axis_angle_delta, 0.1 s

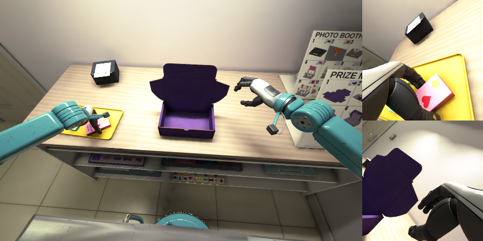R 573 -186 160, 50 36 -79, 64 46 62, 40, tips 15 19 125, 21 74 126, 4 74 125. L 492 401 18, 1 1 -100, -83 -56 -1, 66, tips 15 -5 125, 21 -85 125, 4 -88 126. Base. Head 5 54. Camera 152 5 563, 58 5 -81, 8 -100 0

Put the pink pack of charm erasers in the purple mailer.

right position: 0.0 0.0 0.0; thumb: 0.0 0.0 0.0; index: 0.0 0.0 0.0; middle: 0.0 0.0 0.0
left position: -0.2 -0.1 -0.3; rotation: -0.52 0.85 -0.04 0.5; gripper: 4.6; thumb: 0.0 -1.1 0.0; index: 0.0 0.8 0.0; middle: 0.0 1.1 0.0
base: 0.0 0.0 0.0
head: -0.1 0.0
